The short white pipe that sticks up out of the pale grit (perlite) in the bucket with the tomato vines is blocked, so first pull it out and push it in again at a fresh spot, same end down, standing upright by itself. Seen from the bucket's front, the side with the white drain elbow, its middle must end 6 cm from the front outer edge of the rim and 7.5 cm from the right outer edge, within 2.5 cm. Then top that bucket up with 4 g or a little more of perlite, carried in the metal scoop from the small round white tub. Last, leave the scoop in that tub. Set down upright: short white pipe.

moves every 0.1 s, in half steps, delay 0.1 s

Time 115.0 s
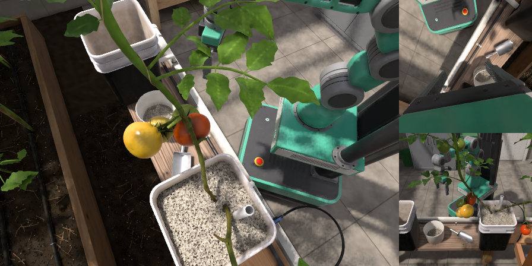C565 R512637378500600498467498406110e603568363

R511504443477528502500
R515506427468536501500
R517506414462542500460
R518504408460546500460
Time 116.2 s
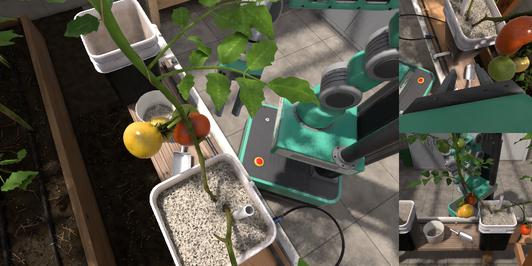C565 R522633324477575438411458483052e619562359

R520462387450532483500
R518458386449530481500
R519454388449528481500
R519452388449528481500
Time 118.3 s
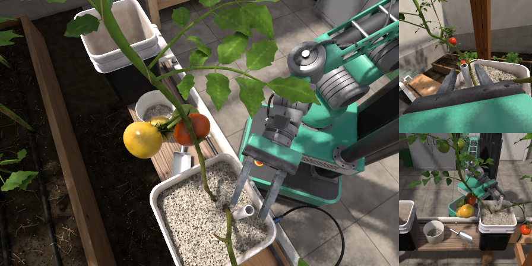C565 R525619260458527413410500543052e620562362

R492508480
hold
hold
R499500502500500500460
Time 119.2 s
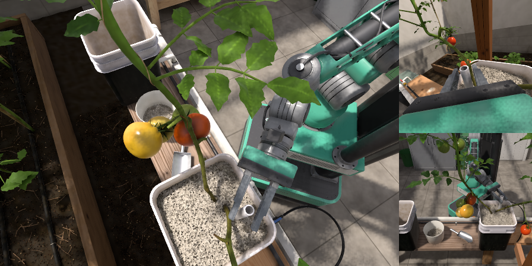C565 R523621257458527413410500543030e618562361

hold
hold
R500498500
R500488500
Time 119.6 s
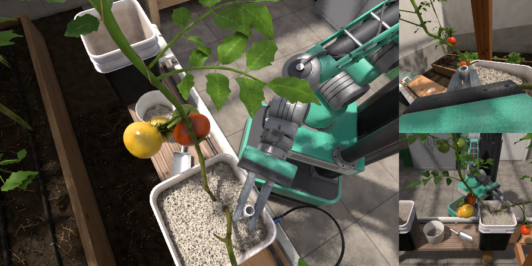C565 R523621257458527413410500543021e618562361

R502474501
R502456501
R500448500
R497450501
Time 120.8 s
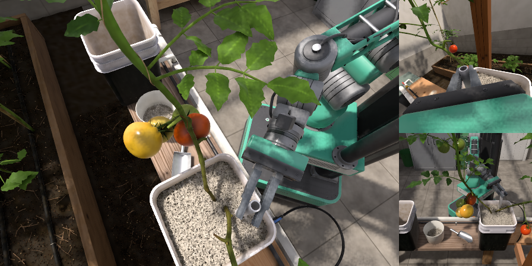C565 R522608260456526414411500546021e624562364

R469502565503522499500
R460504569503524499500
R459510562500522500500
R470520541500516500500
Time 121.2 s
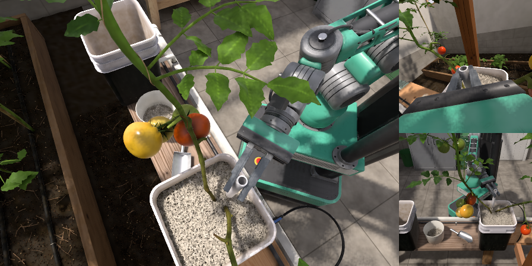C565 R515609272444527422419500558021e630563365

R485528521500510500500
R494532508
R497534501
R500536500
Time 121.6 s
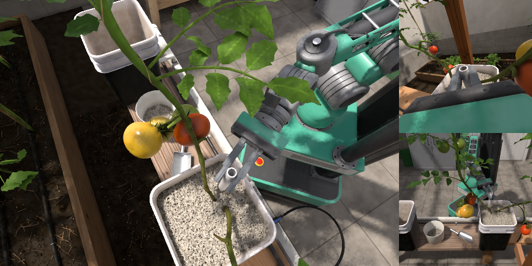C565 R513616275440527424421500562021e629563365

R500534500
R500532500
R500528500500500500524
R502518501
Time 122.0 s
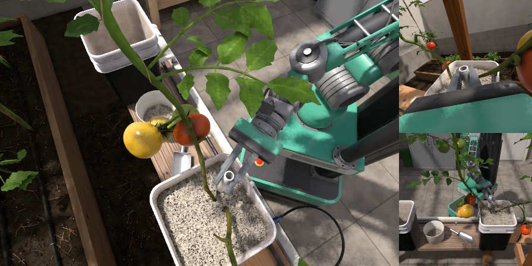C565 R513622275440527424421500562021e626563364

hold
hold
hold
hold
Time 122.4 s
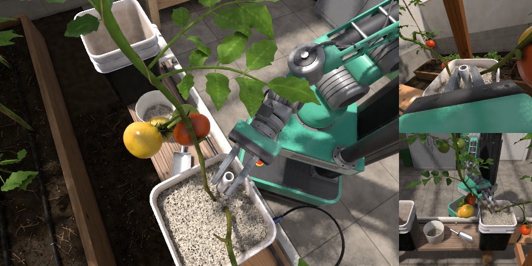C565 R513623275440527424421500562038e625563363

hold
hold
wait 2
R506498510500494500500
R514496525503486499500
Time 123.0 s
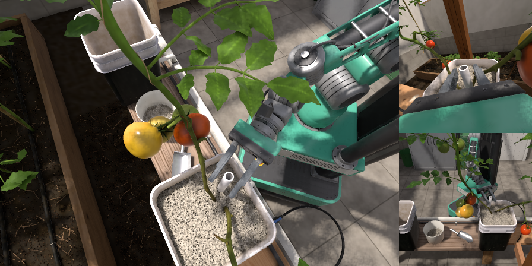C565 R513623275441527424421500562045e626563363

R525494549505474498500
R534496565508464502500
R530508578518462514500
R517522581527466525500
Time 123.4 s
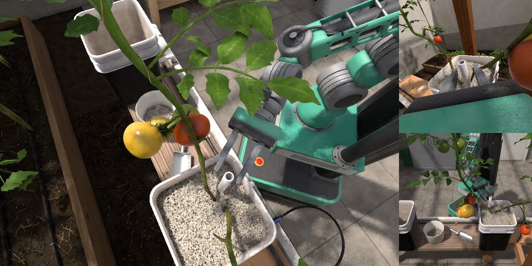C565 R518622286455531416411497546045e623563360

R505534579534468535500
R497540575536472539500
R496544574538472540500
R497542572538474540500
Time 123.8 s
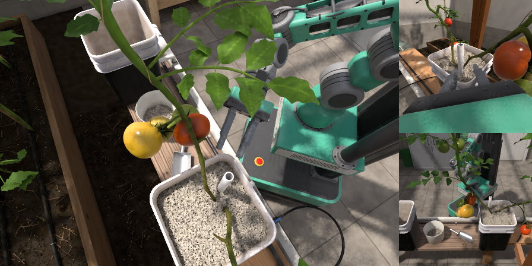C565 R519629301463540416409466523045e617563360

R494542573537474542500
R495542572537474542500
R494544573538474540500
R494542573540476541500
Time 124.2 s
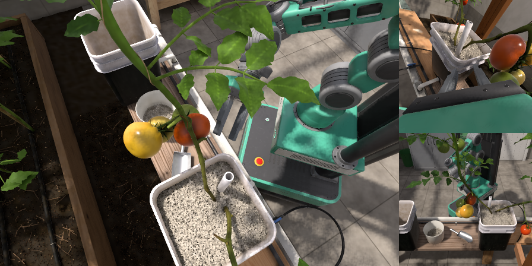C565 R518637316465550421421438496045e614563361

R493542571538474540500
R493542566538472540500
R490540558537468537500
R491538547537466537500
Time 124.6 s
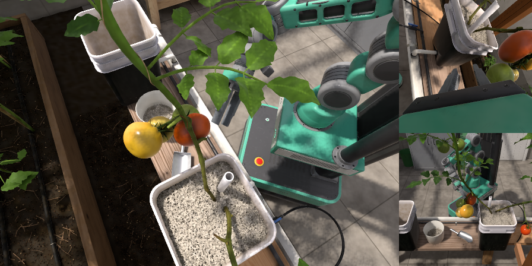C565 R517645330463559428446424465045e612564362

R490536533535464532500
R491532522536462530500
R490530515535462527500
R491528513535460529500
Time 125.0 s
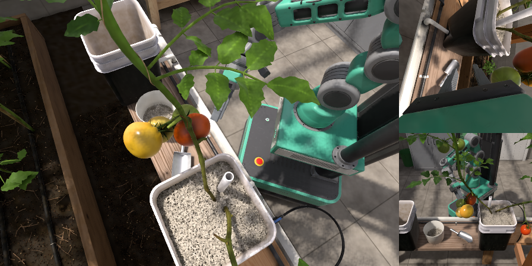C565 R515652336466568435476427436045e610565363

R492528512535460529500
R492528512535460527500
R490526511535460527500
R489526512535460527500
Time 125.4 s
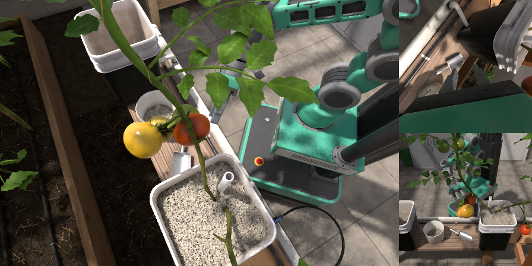C565 R513658339469576443511443418045e609565363

R491528513535460527500
R489528512537460528500
R487528511535458527500
R484532510535458527500
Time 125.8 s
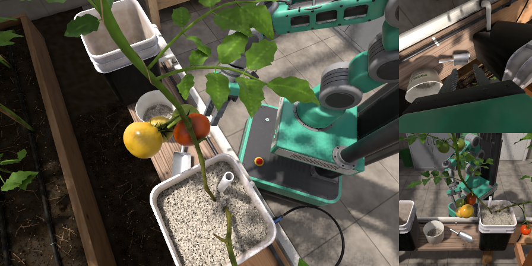C565 R511664341469583454544469415045e610566362

R477540510535458525500
R473548509534456522500
R468556506534454517500
R464562504535452516500
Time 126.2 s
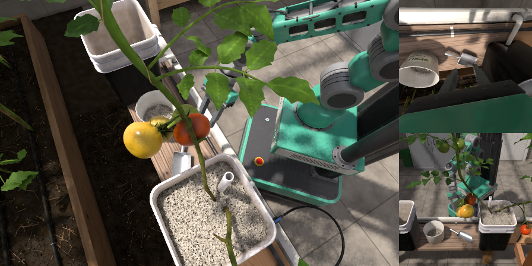C565 R506672343468587464571497430045e605568362

R459568501533452515500
R456570502534452513500
R454570501534452513500
R454570501534452513500
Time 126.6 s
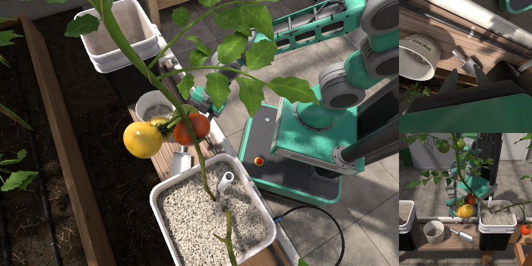C565 R497686343470592474590518460045e592572362

R458564503530456511500
R462558503527462509500
R472540501520472508500
R482526500512482506500
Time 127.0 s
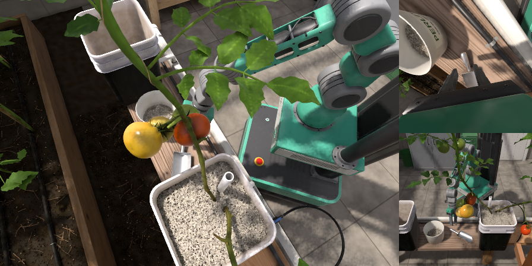C565 R489698344470594483596529493045e582577359

R491512500
R497506501502498501500
hold
hold
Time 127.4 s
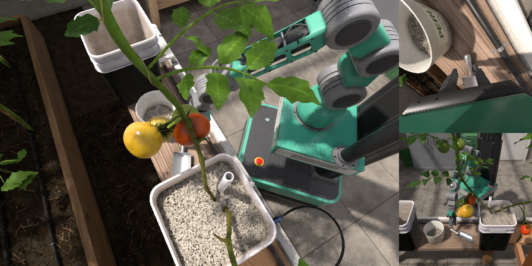C565 R488701344469594485595531500045e580578359

hold
R498510499500500500494
R496524498
R495540497
R492546498500500500500
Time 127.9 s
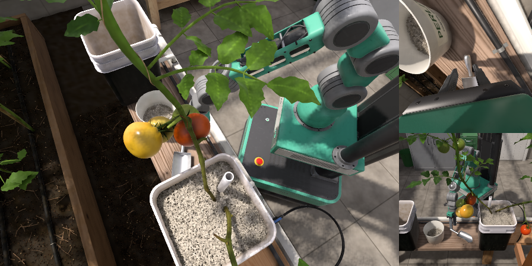C565 R487704343470594486595531500045e578580359

R492552498
R492550498501500498500
R495542497
R495532497500500500462
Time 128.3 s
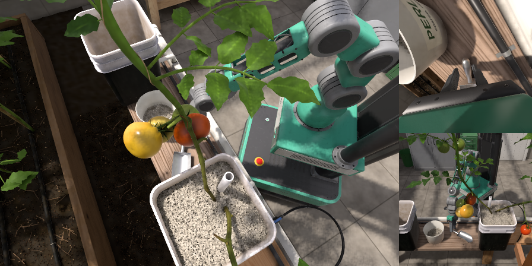C565 R486714343471595486596529500039e571585358

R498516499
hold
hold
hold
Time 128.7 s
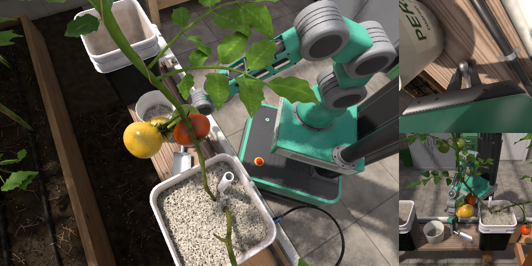C565 R485717343471595486596530500022e570586358

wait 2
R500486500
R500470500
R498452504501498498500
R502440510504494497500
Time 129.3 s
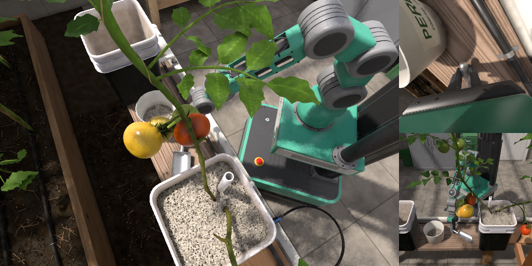C565 R485712343471595486596530500022e573584358

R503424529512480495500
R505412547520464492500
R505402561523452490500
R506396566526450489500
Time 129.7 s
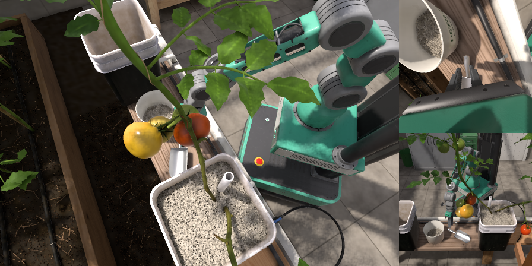C565 R486695351477597491594525524016e579578360

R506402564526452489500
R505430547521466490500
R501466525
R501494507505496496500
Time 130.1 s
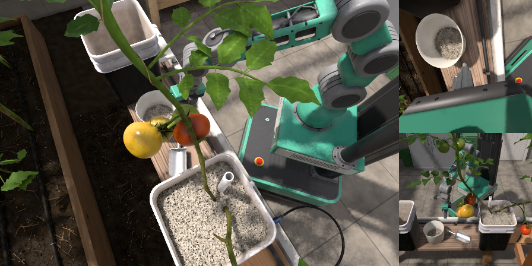C565 R487680360483599499586515548000e583574360

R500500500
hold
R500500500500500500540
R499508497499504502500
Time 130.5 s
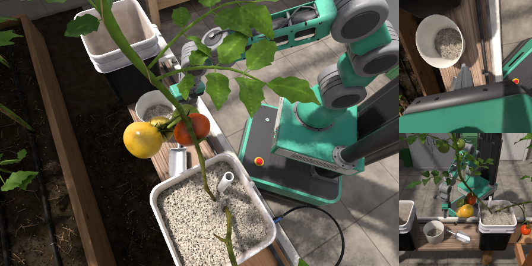C565 R487680360484599500586514549000e582574360

R498520490495512504500
R498542479492524507500
R496564469488536510500
R496578460485542512500
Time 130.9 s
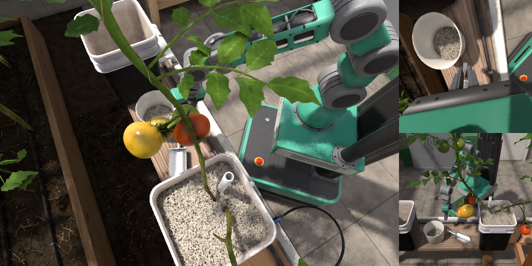C565 R486688357480598498592520534022e581576360

R494578459484544514500
R496562469487536511500
R498540479491524509500
R498518490495512506500
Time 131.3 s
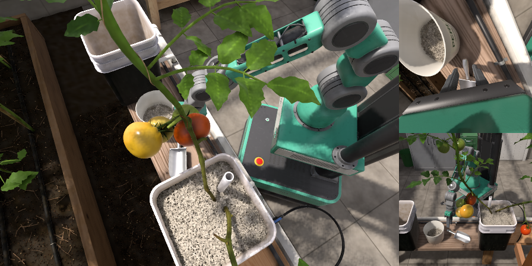C565 R485701350472596495595529509040e578579358

R500508496
hold
R500500500500500500500
hold
R499504502500500500495
R496512500
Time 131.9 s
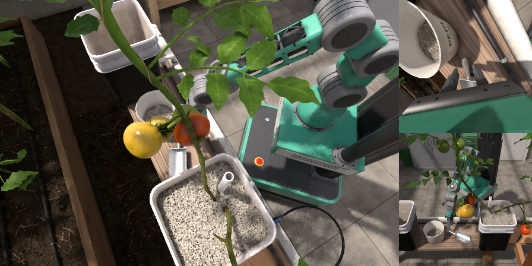C565 R485702350470595495595530507040e578579358

R492526498
R488538496
R486548497498500499500
R484548496497500501500
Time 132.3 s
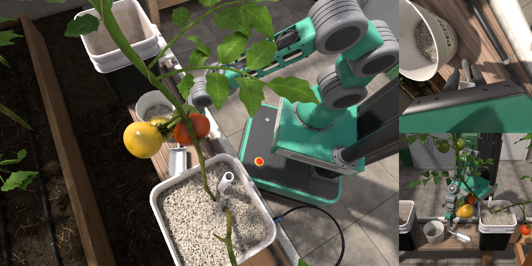C565 R483708349471595495595530507035e573583358

R486546497
R487536498
R492526498499500502465
hold
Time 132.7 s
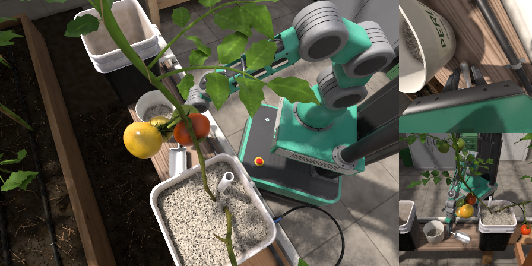C565 R481716349471595494595530506035e568588358

R500504500
hold
hold
hold
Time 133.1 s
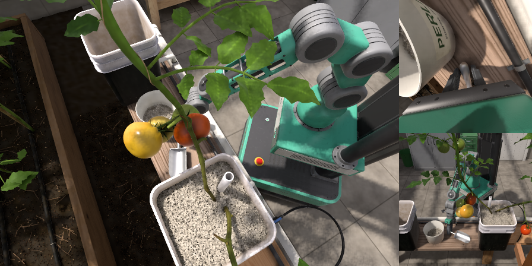C565 R480717349470595493595530506024e568588358

hold
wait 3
R500494500
R500484500
R498466499
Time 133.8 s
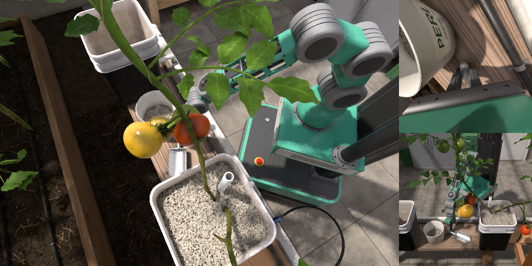C565 R480716349470595494595530506021e569587358

R502450501500498500500
R507434504499490502500
R520422510498474504500
R528410515499458506500
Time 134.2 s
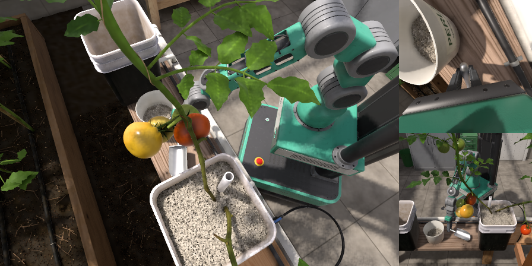C565 R481706349469595492594531511021e576581359

R536398518500448509500
R537398519500446509500
R536402518501450507500
R530420516500458504500
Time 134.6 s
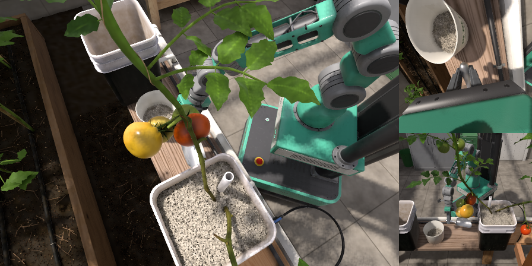C565 R489686353468593482583537543021e590572363

R522444509500470504500
R512468506499482502500
hold
R502496501
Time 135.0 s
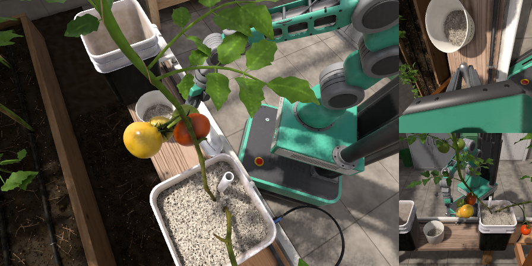C565 R492676355469592476572539557021e594570364

hold
hold
R488492505503498504500
R472482510507494508500
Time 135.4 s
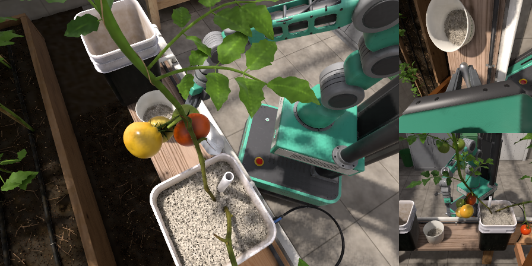C565 R492676355470592476572539557021e594570364

R449468521517488515500
R429456529525484522500
R412444536531482527500
R404438538535480529500
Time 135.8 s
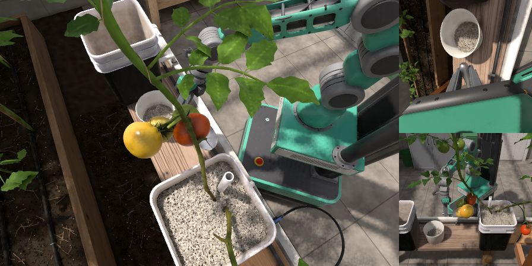C565 R481669359461591485562538569021e592571363

R401434539535478532500
R401432539535478532500
R402434537535478532500
R402434537535478532500
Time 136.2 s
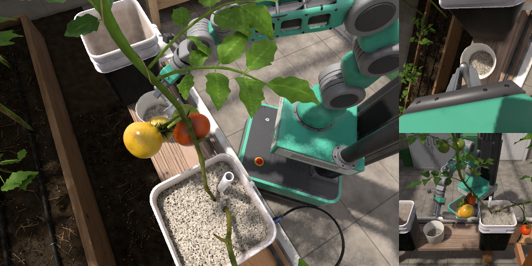C565 R461656367444583498542530585021e587572362

R405438537534480531500
R410450535530480529500
R433494526520486517500
R456540520509494505500
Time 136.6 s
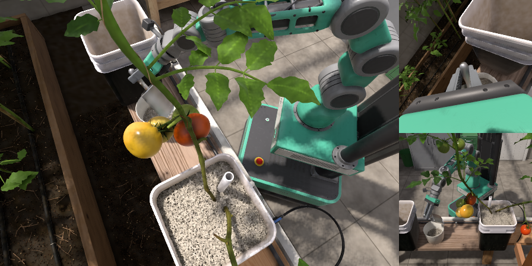C565 R443645374429570506524517596021e580575363

R474572511500498496500
R482582509495500493500
R485584508494500490500
R486582506496500491500
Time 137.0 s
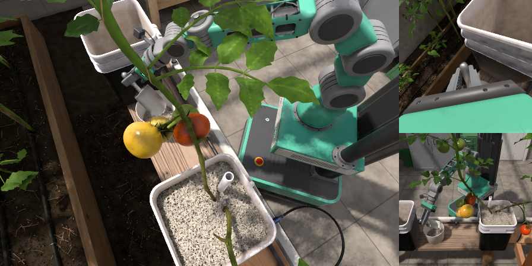C565 R437659376431572505524516596021e571582365

R490572506496500491500
R493558505496500494500
R494546504496500494500
R497544501496500494500
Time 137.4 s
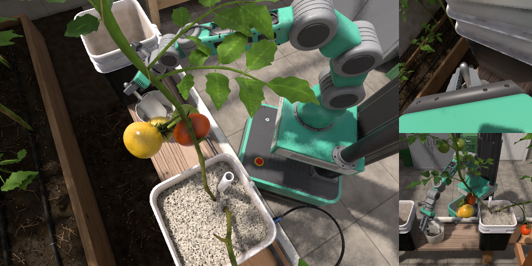C565 R435673377435576503524517595021e565587366

R496542503496500494500
R496542503496500494500
R496538503496500494500
R497530501497500496512
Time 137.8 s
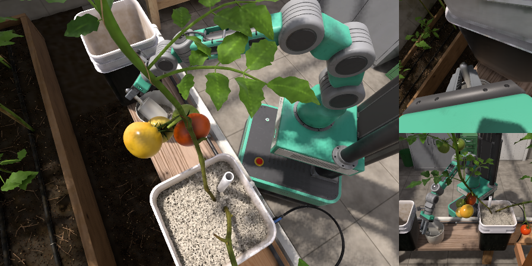C565 R434682377439579501525518595021e560592367

R500518500
R500506500
hold
hold
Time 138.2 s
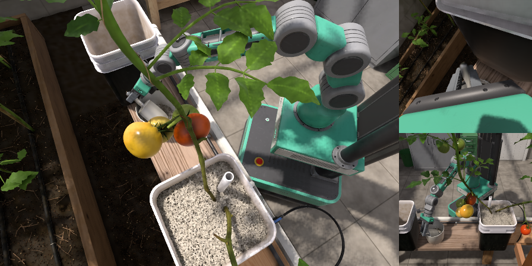C565 R434685378439580500525519595029e560593368

hold
hold
R500500500503502504500
R497502501506504510500
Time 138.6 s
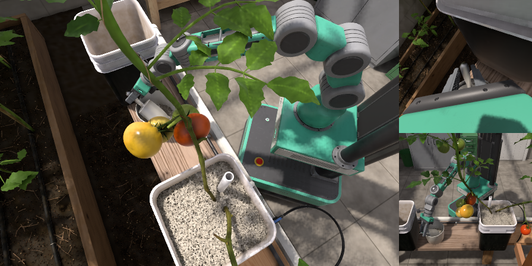C565 R434685378439579501525519595033e560593367

R495502502511508522500
R494502504518512531500
R493500505525516540500
R493500505526518545500
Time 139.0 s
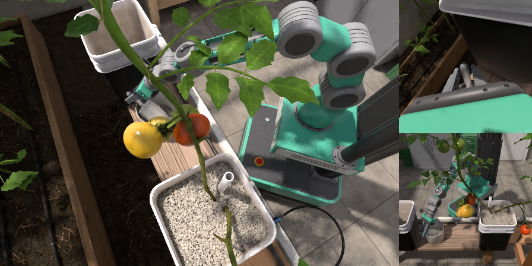C565 R433685378428568511529515595033e562592363

R495498504525518544500
R498496504523516539500
R499498502518512530500
R500498500512508520467
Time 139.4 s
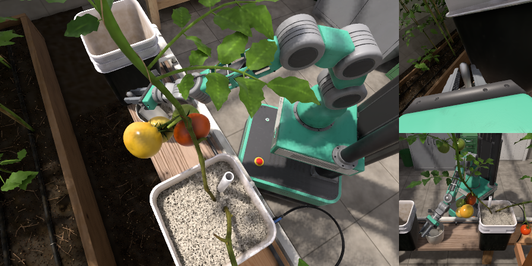C565 R432685379414543529536509593033e560598356

R500498500
hold
R497498501501500503500
hold
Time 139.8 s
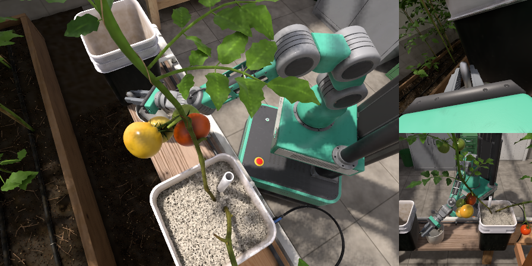C565 R432685379413536533538508592023e560599355

hold
hold
hold
hold
